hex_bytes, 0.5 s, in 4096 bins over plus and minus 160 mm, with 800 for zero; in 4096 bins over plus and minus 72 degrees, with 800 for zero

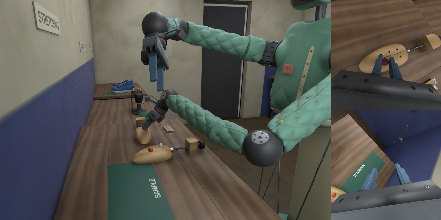R -24 92 643, 3 78 -63, -29 -59 -75, 50. L -107 388 1113, -60 77 22, 36 1 93, 19. Base. Camera 460, 0 26 97, 100 1 0

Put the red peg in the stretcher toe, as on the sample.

8008008008008008008B17D980082C800800800FFF800800800
